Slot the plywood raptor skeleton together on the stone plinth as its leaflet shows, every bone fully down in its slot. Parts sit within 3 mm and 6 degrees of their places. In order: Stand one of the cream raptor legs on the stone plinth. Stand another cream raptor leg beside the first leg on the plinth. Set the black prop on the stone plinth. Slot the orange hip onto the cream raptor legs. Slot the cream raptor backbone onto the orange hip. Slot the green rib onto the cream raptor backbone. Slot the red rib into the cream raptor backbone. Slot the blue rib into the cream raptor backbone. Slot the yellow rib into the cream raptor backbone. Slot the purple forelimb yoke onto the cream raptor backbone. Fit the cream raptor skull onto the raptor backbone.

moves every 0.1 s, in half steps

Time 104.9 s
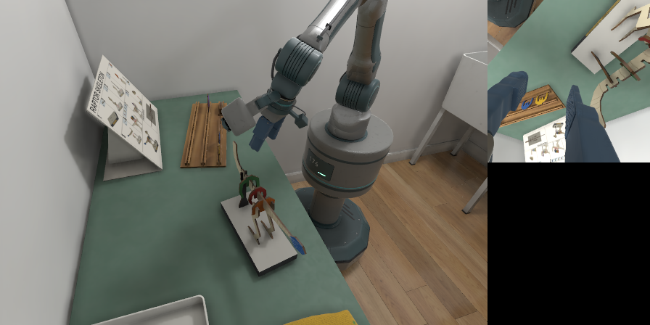C542 R509616400468594509442488420060e588524461

R483532591499466498500
R472534590499466498500
R461534589502466499500
R452532583502466501500
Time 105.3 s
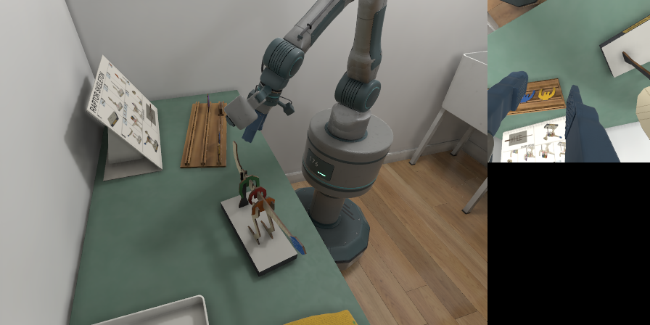C542 R503624419467594501464488407060e590521471

R444532579500466500500
R439532576500468500500
R439532574502470501500
R442532569502472501500
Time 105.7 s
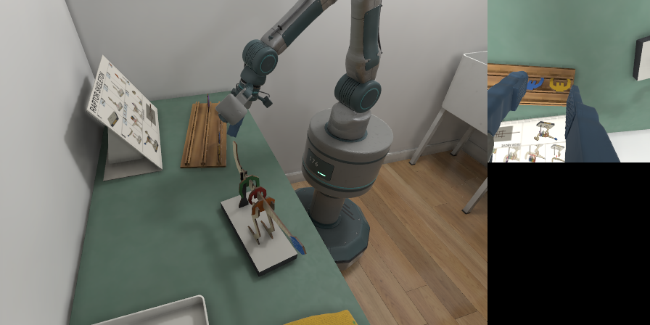C542 R490631435468594493487488402060e584522474

R446532564501476502500
R456530553501482502500
R469526539502488501500
R483520523502492501500
